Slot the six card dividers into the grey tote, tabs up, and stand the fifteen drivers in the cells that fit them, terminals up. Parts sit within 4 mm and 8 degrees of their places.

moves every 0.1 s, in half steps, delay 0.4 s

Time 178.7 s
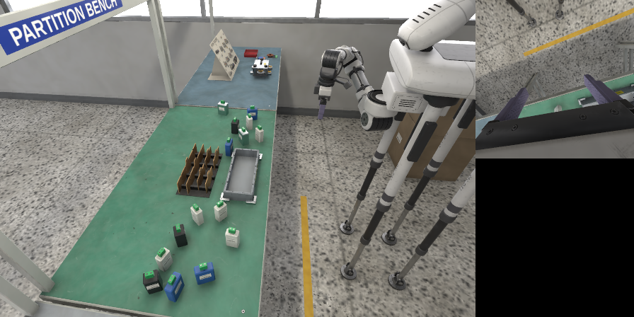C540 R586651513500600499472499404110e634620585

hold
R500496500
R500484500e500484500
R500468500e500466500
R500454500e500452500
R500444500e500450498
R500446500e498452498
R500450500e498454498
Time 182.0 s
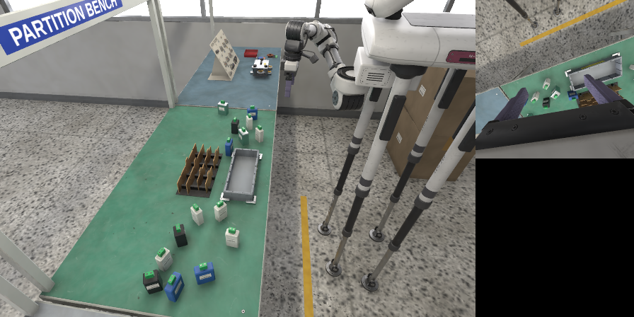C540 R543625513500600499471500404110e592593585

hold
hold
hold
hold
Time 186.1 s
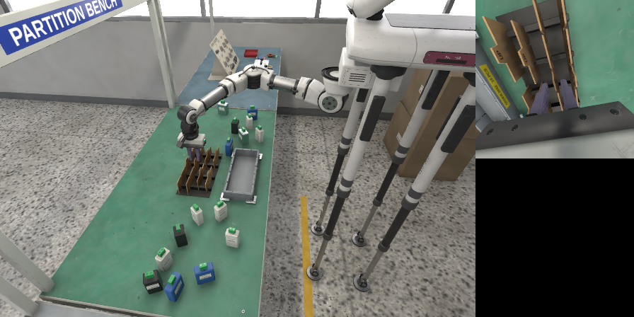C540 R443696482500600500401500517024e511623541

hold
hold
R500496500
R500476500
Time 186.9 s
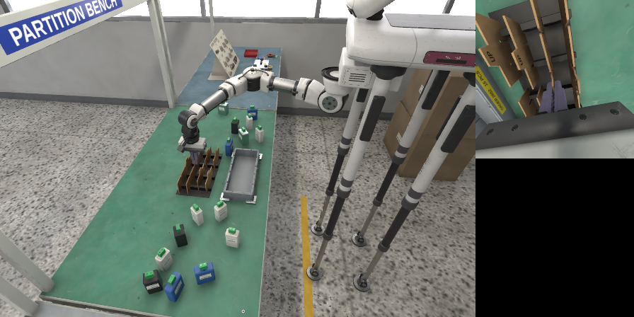C540 R443696482500600500401500517002e511623541

R579414488502500500500
R615448482
R632478478502500498500
R640498477502500496500
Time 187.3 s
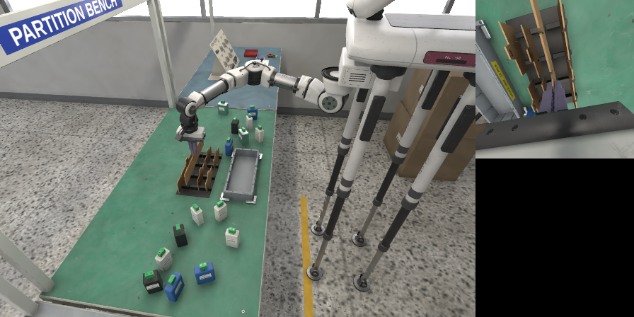C540 R446678482500600500401500517002e513614542

R640502477
R640502477502500498500
R636506477504500498500
R613524480
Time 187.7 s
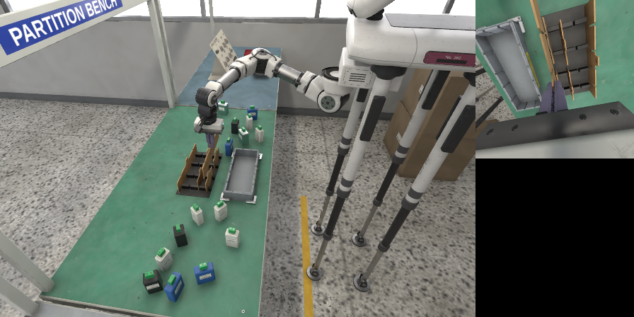C540 R471671477499600501401499516002e521605552

R583546485
R546556493
R520550496
R506530497
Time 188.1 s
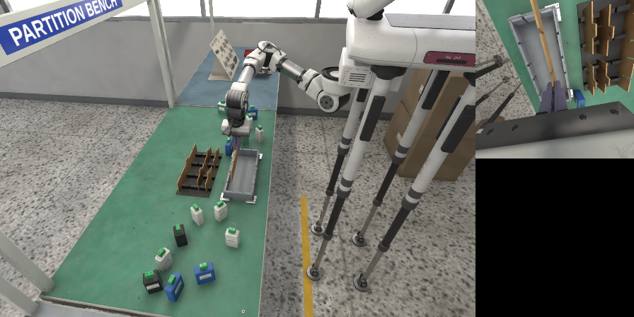C540 R497673473500600504401499516002e526601556

hold
hold
hold
R498508504
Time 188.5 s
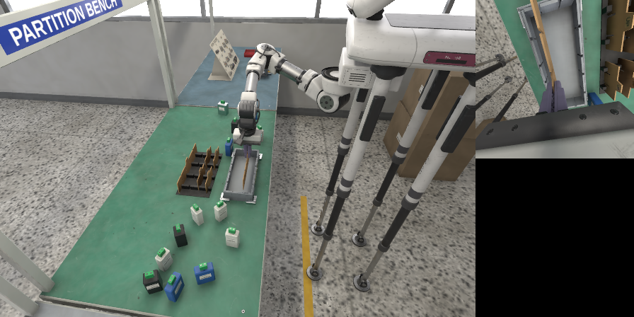C540 R503682472501600504401500516002e524604556

R498514504
R498518504
R498516500
R500514498
R499510494
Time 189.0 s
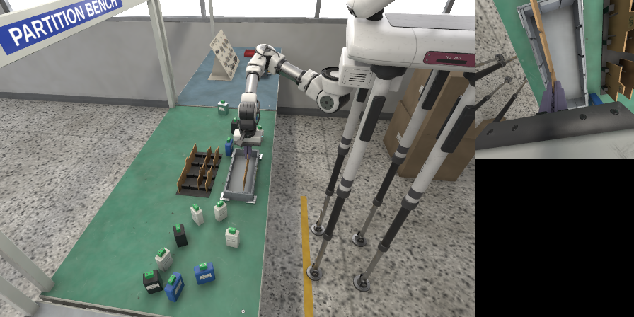C540 R503683473501600504401500517002e524605556

R500510496
R500512500498500500500
R500518504494500501500
R500524504494500503500
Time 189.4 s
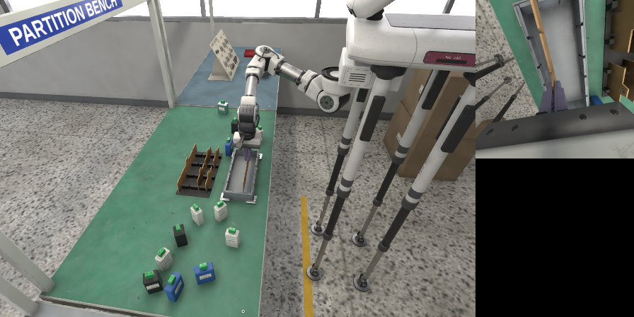C540 R502687472501600504401500516002e523607556

R500532504
R500538502498500500500
R500536500
R500526500
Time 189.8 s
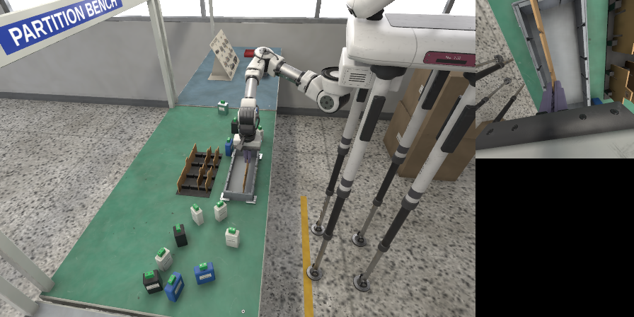C540 R502690473500600501401500517002e524609557

R502514500
hold
hold
hold
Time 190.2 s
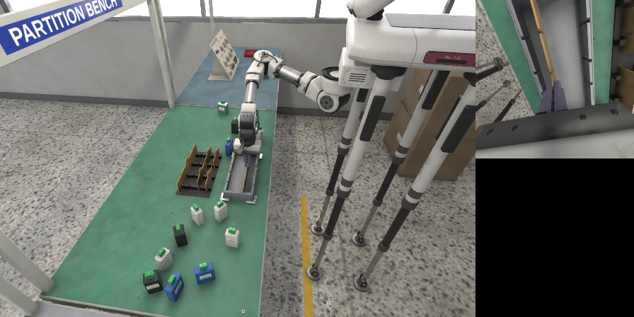C540 R502697473500600500401500517002e523613557

R500500500500500500522
hold
hold
hold
hold
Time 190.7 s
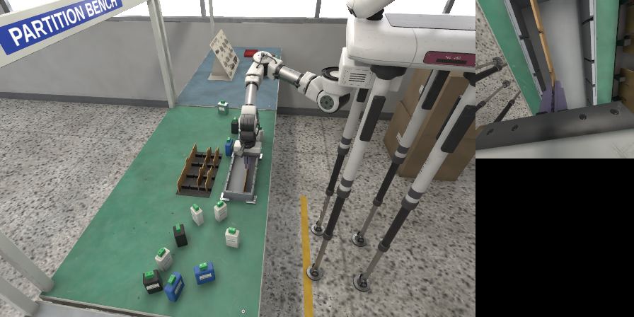C540 R503698473500600500401500517002e523613557

hold
R500488500
R500466500
R494440501
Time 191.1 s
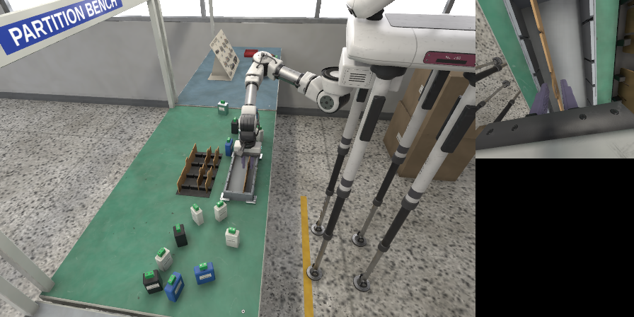C540 R503698473500600500401500517024e523613557

R484418504
R452418507
R411440514
R377468519
R363490521
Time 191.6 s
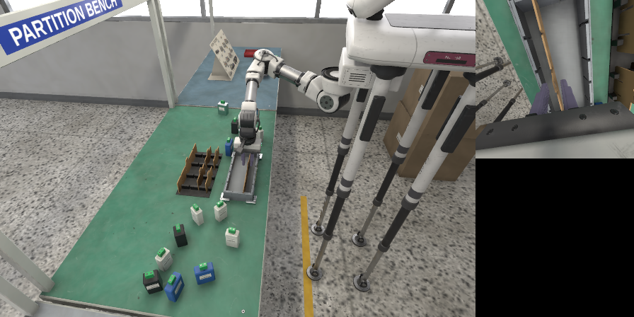C540 R502689473500600500401500517024e525607558

R361498521
R360502523
R360502523
R360504523
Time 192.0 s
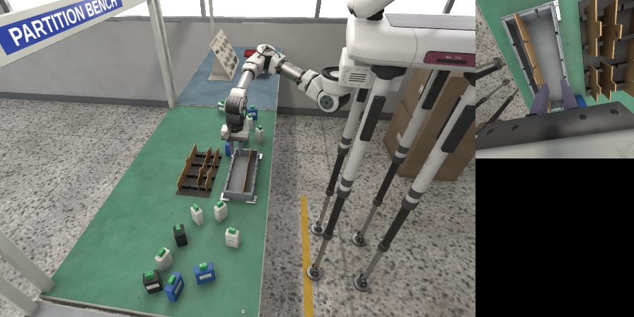C540 R483678476500600500401500517024e523607555

R369508520
R387518516
R417528513
R450536507
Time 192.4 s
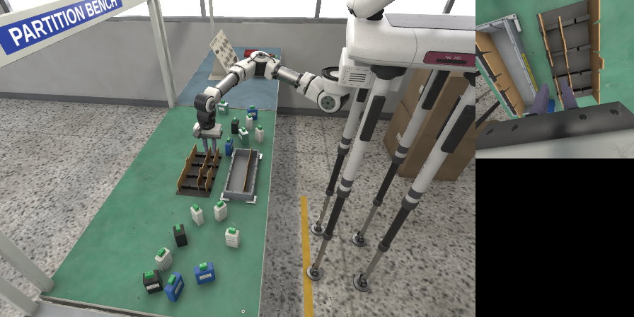C540 R455678480501600500401501517024e515612545

R476532505
R490518501
hold
hold
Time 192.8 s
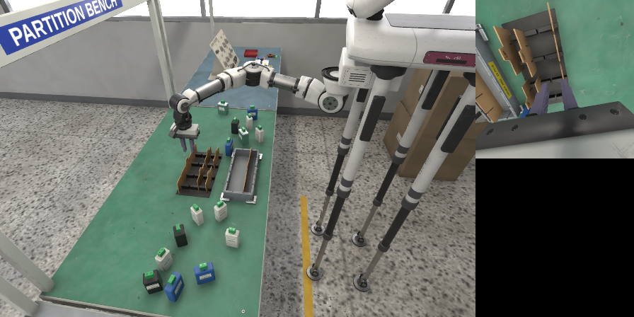C540 R435682483501600499401501517024e509618534

hold
R500512500
R500526500
R502546500
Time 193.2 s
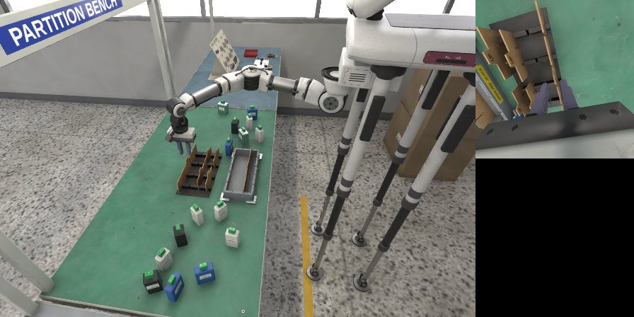C540 R433685484500600500401500516024e509619533

R500556500
R500550500
R500534500500500502476
R500516500
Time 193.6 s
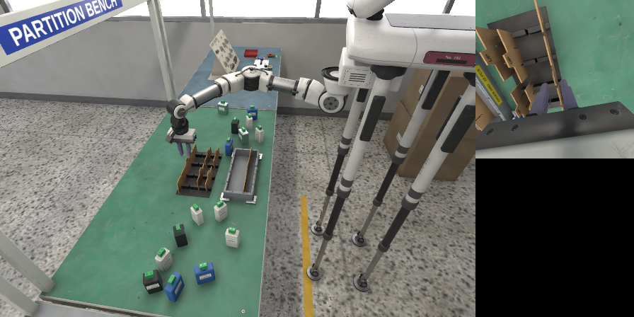C540 R433688484500600500401500517024e508622534

hold
hold
hold
hold
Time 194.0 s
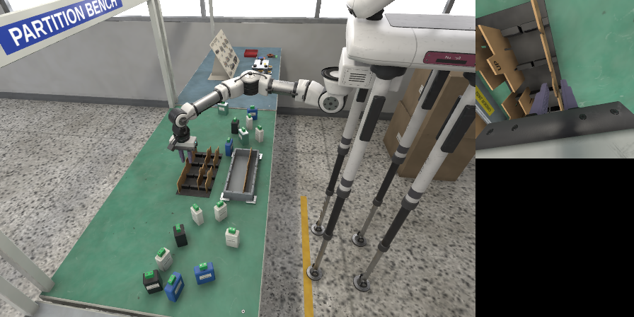C540 R433697484499600500401499517024e508625534

R500496500
R500478500
R500452500
R500422500
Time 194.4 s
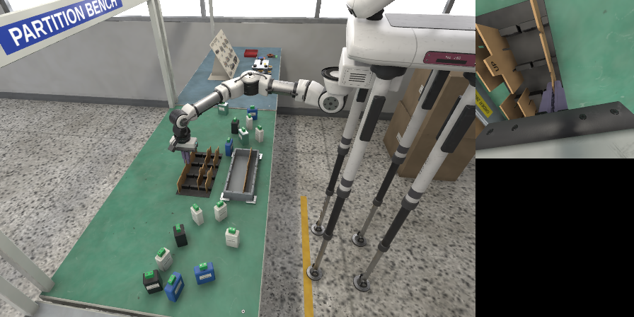C540 R433698484499600500401499517002e508625534

R508404499
R538402494502500498500
R575414488
R611446482
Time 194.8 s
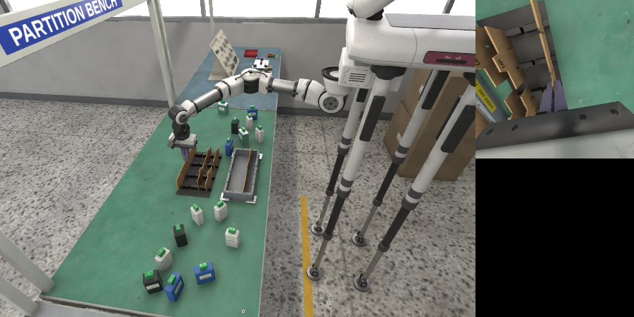C540 R433689484499600500401499517002e509621534

R631478480502500498500
R641498479
R641502479504500498500
R640500477
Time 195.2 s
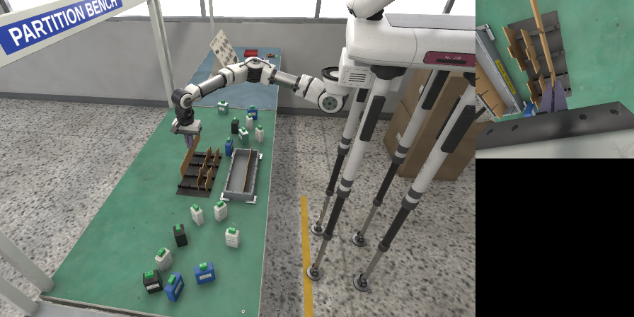C540 R450672481499600501401499516002e514610542

R634506478
R611526482502500496500
R581548487
R545556491
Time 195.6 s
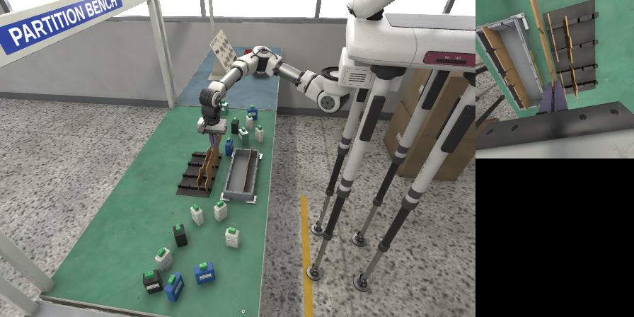C540 R474671477499600503401498516002e522603552

R520548496
R506528499
hold
R500502500
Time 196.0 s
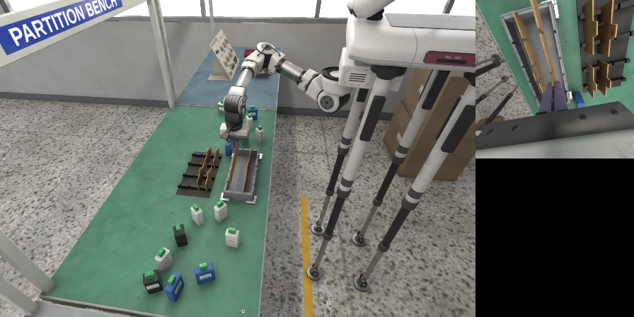C540 R491679475500600504401500516002e524604555

hold
hold
R500506500
R500514500
R500518500
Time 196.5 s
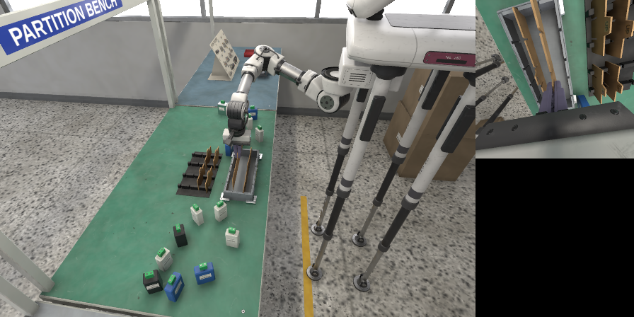C540 R492683474501600504401500516002e523605555

R500516500
R500512498
R499510494498500502500
R500510496
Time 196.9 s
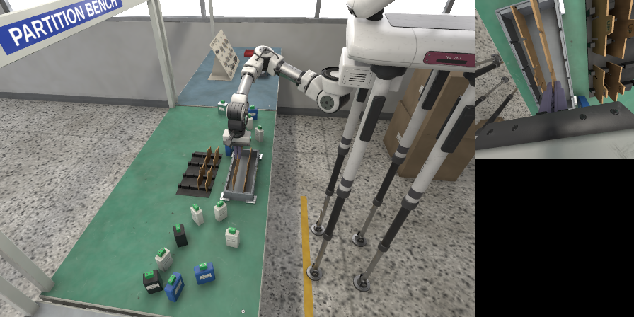C540 R492685474501600504401500516002e523606555

R500514500498500500500
R500518502496500500500
R500524504494500501500
R500532504
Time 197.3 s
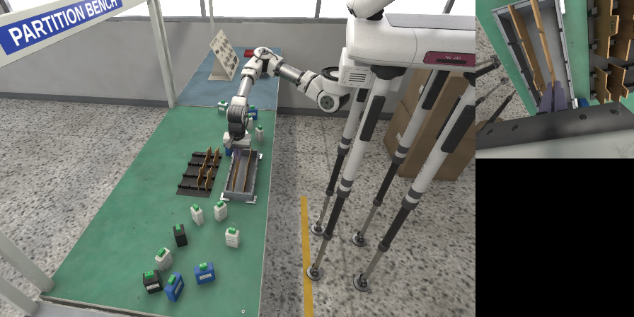C540 R492687474500600503401499516002e522608555

R500538502
R500534500
R500528500
R500514500
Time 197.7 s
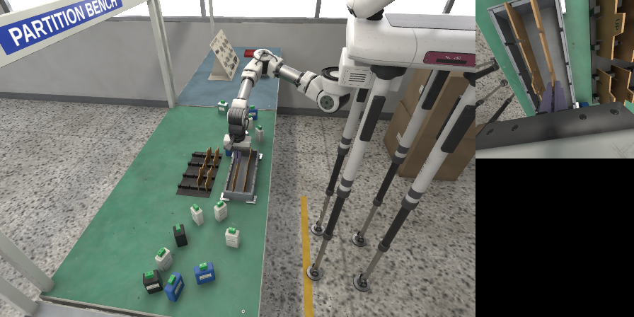C540 R492692475500600500401500516002e523611556

hold
hold
R500502500500500500522
hold
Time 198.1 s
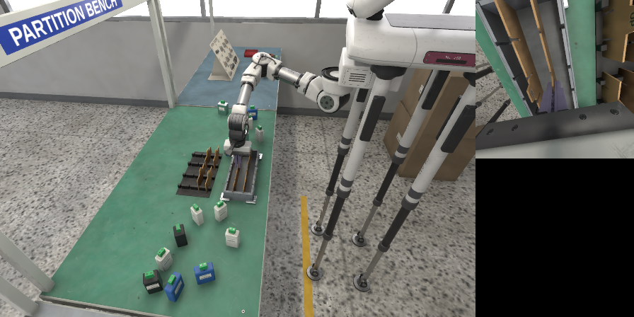C540 R492698475500600500401500516002e522614556

hold
hold
hold
hold
R500496500
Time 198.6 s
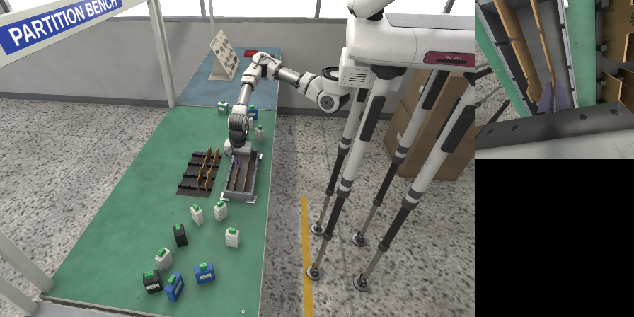C540 R492698474500600501401499516021e522614556

R500480500
R500458502
R496434504
R487422511
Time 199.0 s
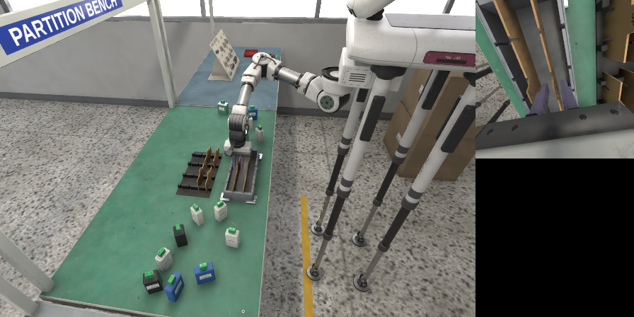C540 R492698474500600500401499516024e522614556

R459428535
R434446557
R416472575
R412494576
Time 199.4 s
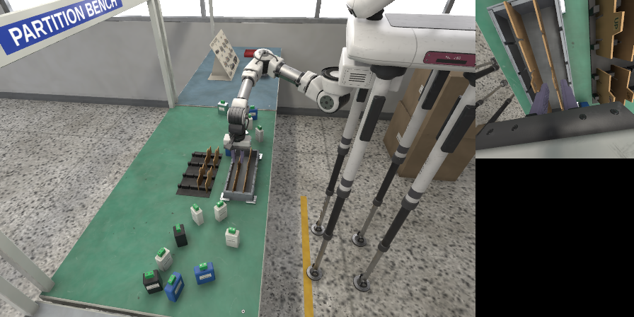C540 R491686475499600500401499516024e524608557

R421512569
R435522555500500500500
R458532537
R478534518
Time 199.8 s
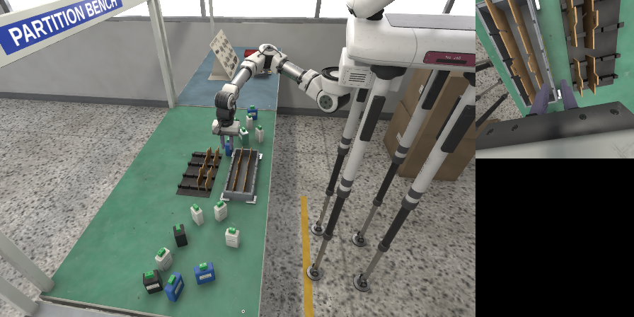C540 R476679489500600500401500516024e528607562

R493522507
R498508500
hold
hold
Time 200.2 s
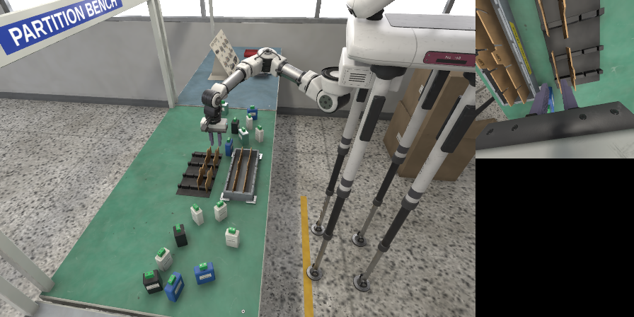C540 R466684497500600500401500516024e528611562

R500500500
R500502500
R498512502
R496524502
R498542502
R500554502
R500550500
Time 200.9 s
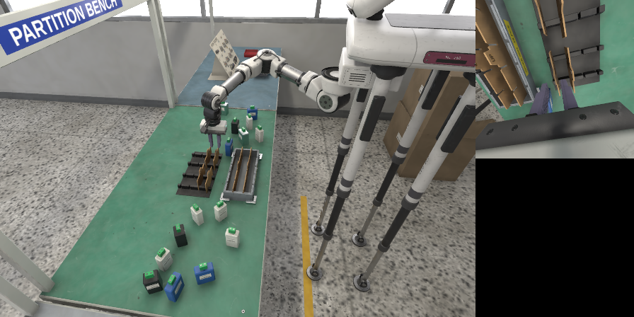C540 R466686497500600500401500516024e527612562

R500534500500500500476
R500516500
hold
hold
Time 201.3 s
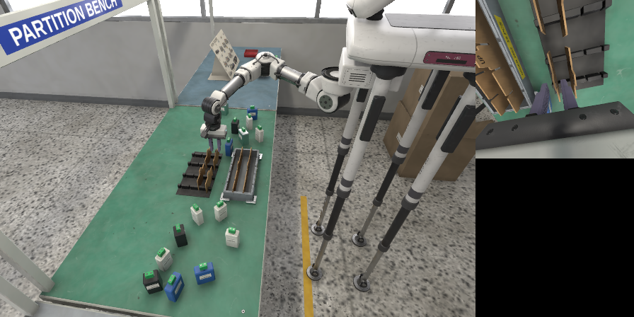C540 R466694498500600500401500516024e526617562

R500500500
hold
R500496500
R500478500
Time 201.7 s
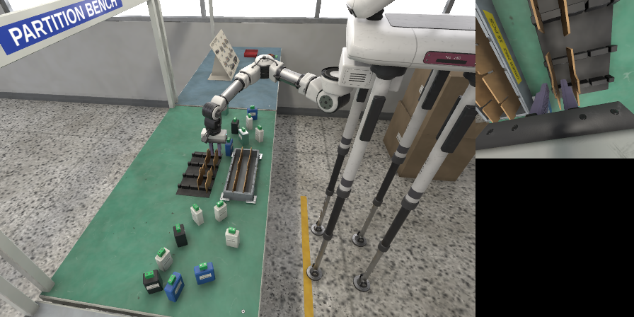C540 R466698498500600500401500516011e526618562

R500454500
R500426500
R504408500500498500500
R522406498500480500500
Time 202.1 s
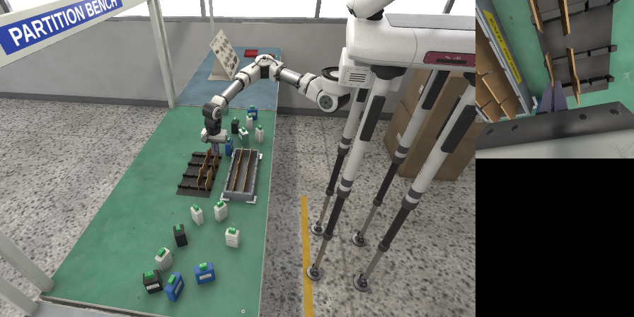C540 R466697498500600500401500516002e526617562

R544420497502458502500
R558446498502436502500
R562472497502422502500
R560490498502416502500
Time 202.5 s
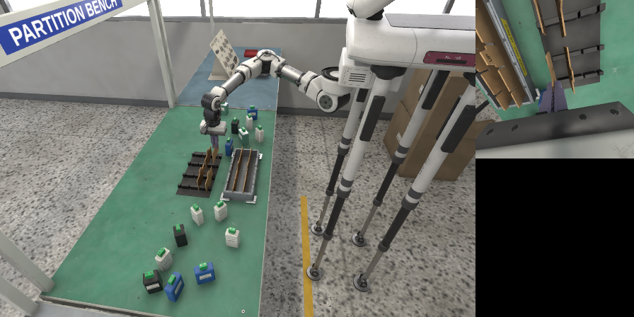C540 R466682498500600500401500515002e529609563

R558498496502414504500
R558500496504414504500
R558500496506416503500
R560500498506416501500
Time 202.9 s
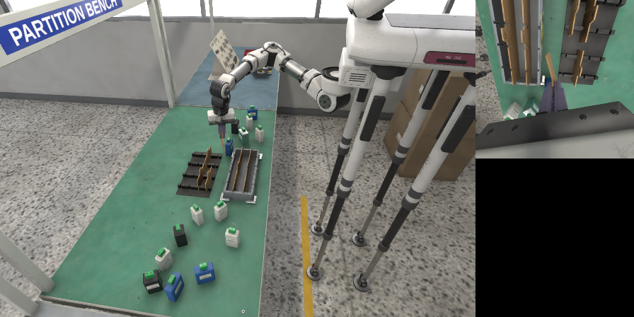C540 R478672497497600501405498469002e536605568

R560502498506420501500
R556514498504430502500
R550528497504444502500
R534538496502466500500
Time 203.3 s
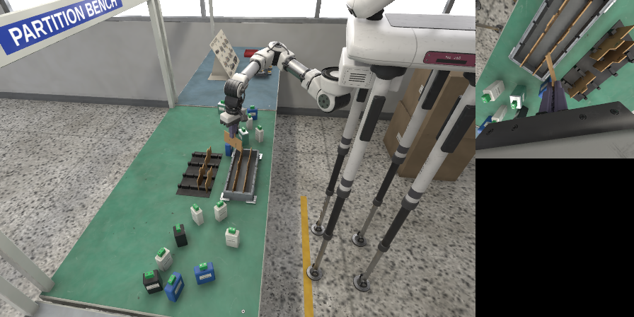C540 R489672496494600502439497421002e541607573

R518538498
R506526499
hold
R500502500
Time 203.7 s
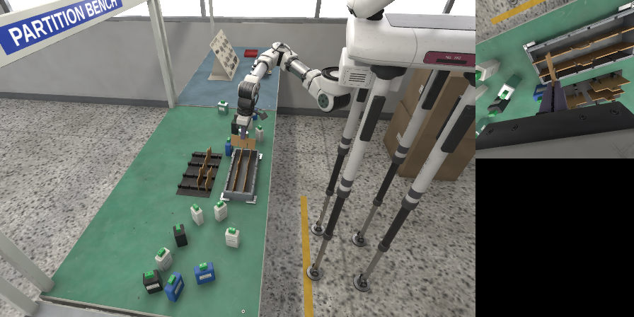C540 R500675496491600501481500402002e545610576

hold
hold
R496510500
R494520501
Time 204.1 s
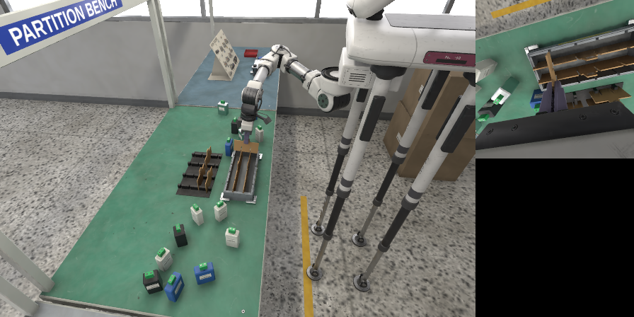C540 R502680496492600501483500401002e544612577

R496526498
R498524498
R500520500
R502516502
R504510500
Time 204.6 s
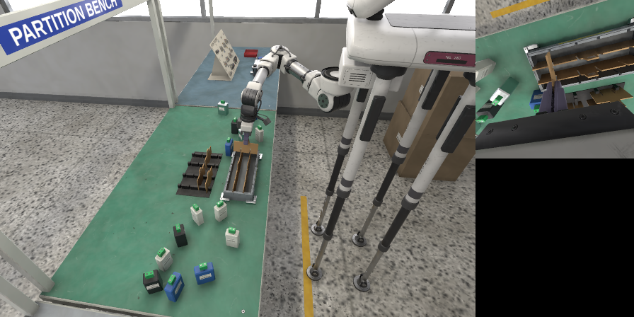C540 R501682496492600501483500401002e544613577

R504508500
R502508500500498496500
R498512500499500492500
R494516501499500488500
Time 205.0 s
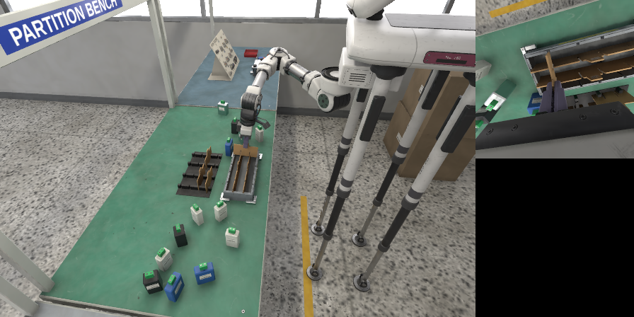C540 R501686496492600501483500401002e543615577

R494524501499500488500
R496532500
R498538500e494528501
R498536500
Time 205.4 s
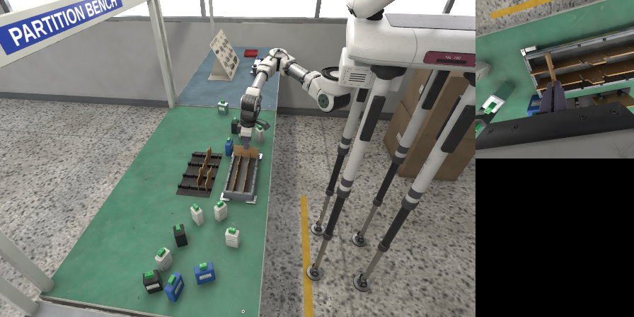C540 R501688496495600501483500401002e542616576

R500528500
R500516500
hold
hold
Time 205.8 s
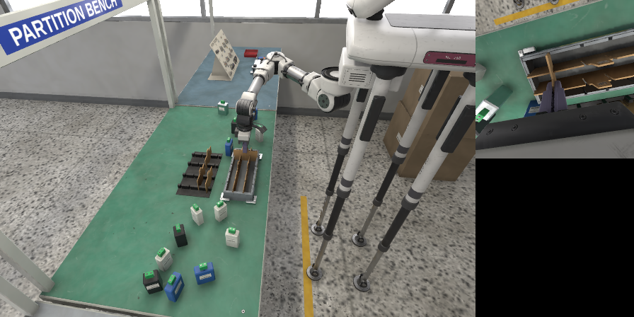C540 R500695496500600500483500401002e540621576

R500502500498500500522
hold
hold
hold
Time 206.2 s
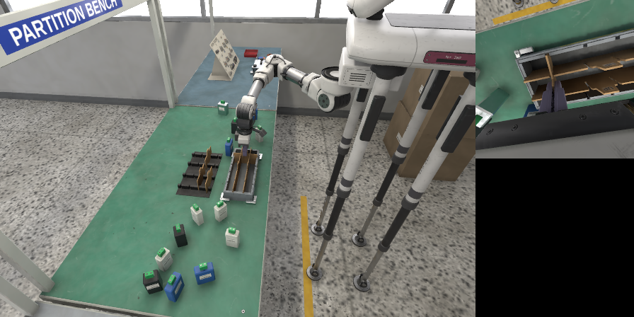C540 R500698496500600500483500401002e540622575

hold
R500500500
hold
hold
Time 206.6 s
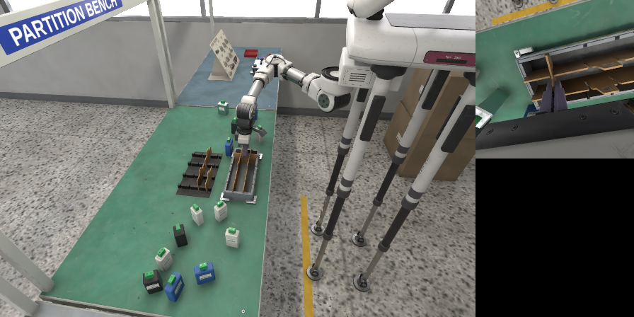C540 R500698496500600500484500401015e540623576

R500486500
R500464500
R494438501502504500500
R482416502502510500500
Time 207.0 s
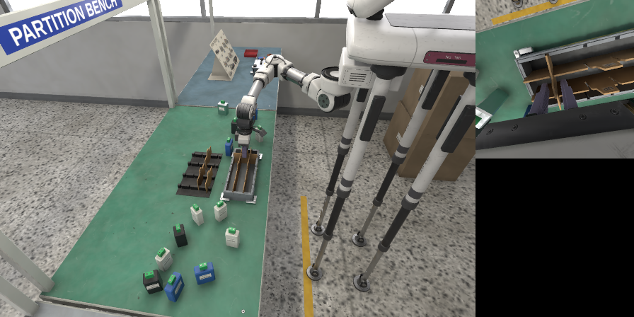C540 R500698496500600500483499401024e540623576

R460418502500530500500
R434442505500558500500
R418470507500580500500
R418490505500588500500
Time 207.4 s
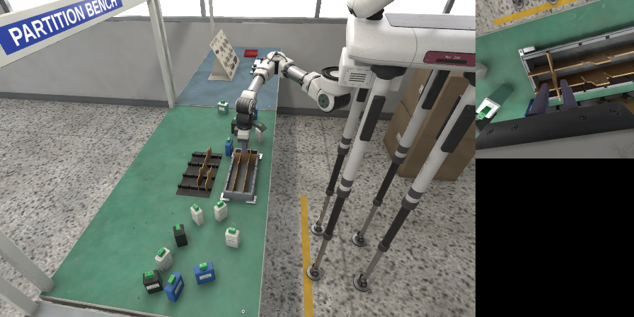C540 R499687496500600500481500402024e541617575

R422498506500590500500
R424500506500590500500
R424500506500590502500
R424502504500590502500
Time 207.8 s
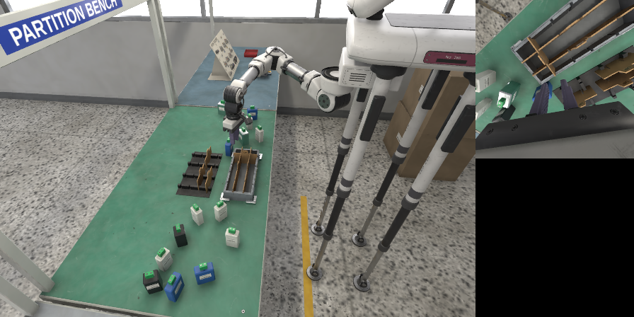C540 R484678497500600500437500423024e536612571

R424508504500584502500
R428516506500574502500
R440526504500554502500
R460534504500530502500
